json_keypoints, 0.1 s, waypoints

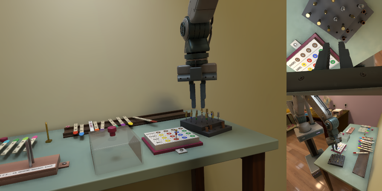R 610 114 95, 0 0 -100, -18 -98 0, 16. Camera -25 176 232, 97 16 -16, 15 -99 -8
{"arm": {"points": [610.1, 114.2, 214.7, 613.1, 131.4, 94.7, 606.7, 96.4, 94.7]}}

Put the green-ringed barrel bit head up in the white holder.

{"arm": {"points": [625.2, 92.4, 209.6, 627.3, 109.8, 89.5, 622.8, 74.6, 89.6]}}
